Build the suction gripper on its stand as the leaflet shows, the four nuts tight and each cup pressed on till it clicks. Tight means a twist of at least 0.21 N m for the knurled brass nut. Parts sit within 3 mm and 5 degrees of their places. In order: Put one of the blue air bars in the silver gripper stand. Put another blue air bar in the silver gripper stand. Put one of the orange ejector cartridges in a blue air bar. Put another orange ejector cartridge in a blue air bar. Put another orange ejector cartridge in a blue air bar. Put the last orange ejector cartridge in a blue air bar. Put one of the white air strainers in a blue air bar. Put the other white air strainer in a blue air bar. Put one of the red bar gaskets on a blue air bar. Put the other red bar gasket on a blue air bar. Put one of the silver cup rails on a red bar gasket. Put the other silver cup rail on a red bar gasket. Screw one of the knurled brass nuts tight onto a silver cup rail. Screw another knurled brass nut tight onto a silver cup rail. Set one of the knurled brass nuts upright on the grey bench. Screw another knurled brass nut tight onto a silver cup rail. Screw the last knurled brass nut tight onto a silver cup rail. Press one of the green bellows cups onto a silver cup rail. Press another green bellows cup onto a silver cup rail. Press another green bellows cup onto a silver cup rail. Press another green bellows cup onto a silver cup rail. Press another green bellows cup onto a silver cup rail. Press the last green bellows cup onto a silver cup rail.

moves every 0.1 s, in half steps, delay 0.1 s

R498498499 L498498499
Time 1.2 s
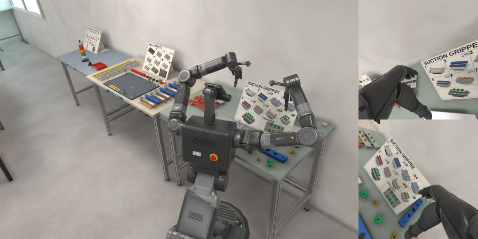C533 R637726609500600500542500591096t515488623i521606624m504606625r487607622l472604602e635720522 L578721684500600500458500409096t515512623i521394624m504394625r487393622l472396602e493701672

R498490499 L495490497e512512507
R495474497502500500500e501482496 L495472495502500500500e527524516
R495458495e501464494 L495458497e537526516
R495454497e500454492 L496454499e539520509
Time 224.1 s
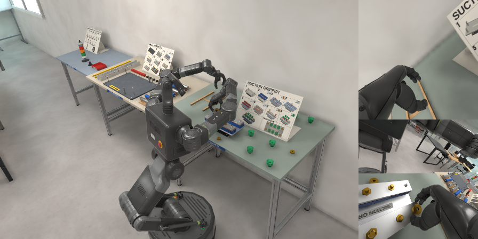C533 R541777693500600500401500515037t515521624i523573625m506573625r490540566l479539559e552736618 L554755739500600500420500440053t515487624i523419625m507419625r490460566l479461559e457724733

hold
Rt500503500i500498500m500498500
Rt500505500i500495500m500495500
R499498496
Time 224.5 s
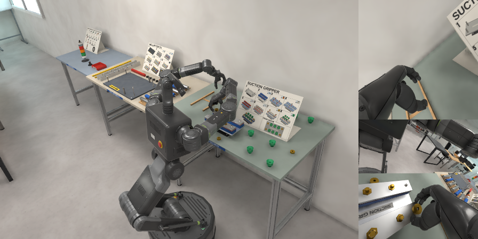C533 R541777693500600500401500515035t515522624i523572625m506572625r490540566l479539559e552736618 L554755739500600500420500440053t515487624i523419625m507419625r490460566l479461559e457724733

Rt500505500i500495500m500495500
Rt500504500i500495500m500495500
Rt500504500i500495500m500495500
Rt500499500i500495500m500495500
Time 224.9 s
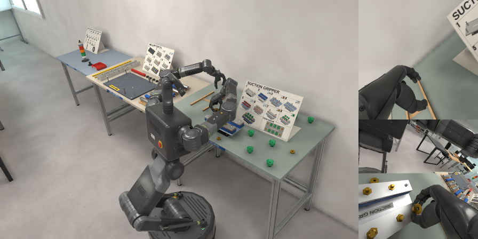C533 R541777692500600500401500515024t515527625i523566625m506566625r490540566l479539559e552736618 L554755739500600500420500440053t515487624i523419625m507419625r490460566l479461559e457724733

Rt500499500i500495500m501500500
Rt500503499i500499499m500499499
Rt501517496i499495498m500493497r500500498l500500499
Rt502527491i498490496m499488495r500500497l500500497
Rt502526491i498489496m499487495
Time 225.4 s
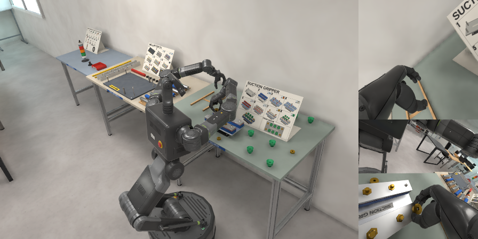C533 R541777692500600500401500515020t516528624i524563625m506565625r490540565l479540559e552736618 L554755739500600500420500440053t515487624i523419625m507419625r490460566l479461559e457724733

R499498496500504500500r500500497e501494496
R498498499502530500500t502523492r500500497l501501498e529494468
R498498499502560500500i499489497m500487495l501501498
R499498496502576500500r500500497l501501498
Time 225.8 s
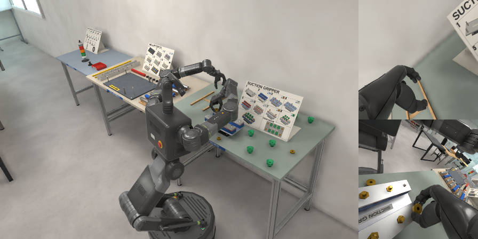C533 R541778693501600500404501529019t516529624i523562625m505564625r490540562l479540556e555735615 L554755739500600500420500440053t515487624i523419625m507419625r490460566l479461559e457724733

R499498496500578500500r500500497l500500498
R499498496500578500500t502527490i498487496m500486494l500500498e537474438
R499498496500578500500t502530488i497486495m500484493r500501497l500500498
R501498496502578500500t503533486i497485494m500483492l500501498
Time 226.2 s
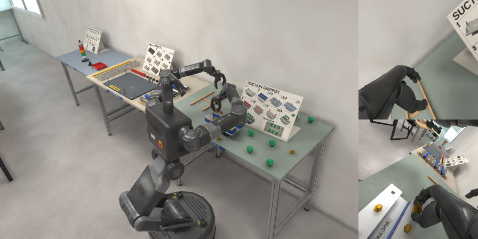C533 R541777693500600499434501575019t516529624i524562625m506564625r490540559l479541553e565733601 L554755739500600500420500440053t515487624i523419625m507419625r490460566l479461559e457724733

R501498496502580500500e505436468
R501498496500580500500m499482492r499501499
R501498496500578500500e473410500
R501498496500578498500
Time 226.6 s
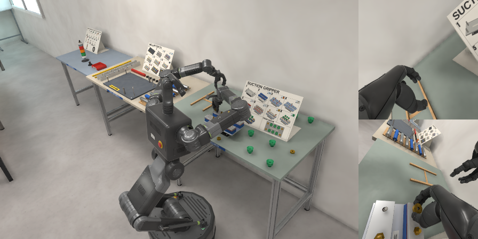C533 R541777693500600500484500599018t515530624i524562625m507565625r490542557l478541551e566721594 L554755739500600500420500440053t515487624i523419625m507419625r490460566l479461559e457724733

R501498496500578498500r500501499
R501498496500580498500
R503498495500580498500
R503498495500580498500
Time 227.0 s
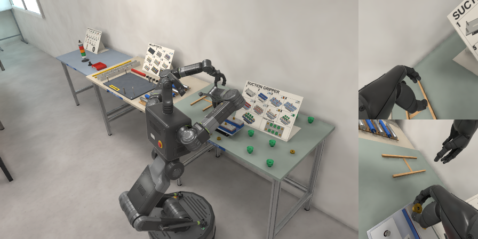C533 R541777693499600500538500593018t515530624i524562625m507565626r490542556l478542551e558705597 L554755739500600500420500440053t515487624i523419625m507419625r490460566l479461559e457724733

R503498495500580498500e470508548
R502498493498578499500e485536549
R501498494498574499500e489550550
R501498494498548499500e492540537
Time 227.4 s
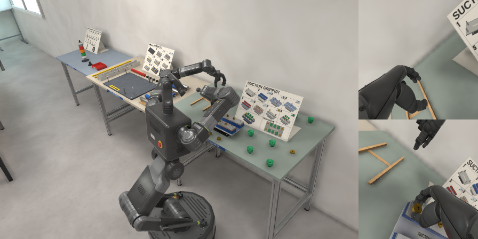C533 R541777693499600501581500559019t516530624i524563625m507565626r490542556l478541551e552705606 L554755739500600500420500440053t515487624i523419625m507419625r490460566l479461559e457724733

R501498494498520499500
hold
hold
R501494494t502525491i498488496m498486494
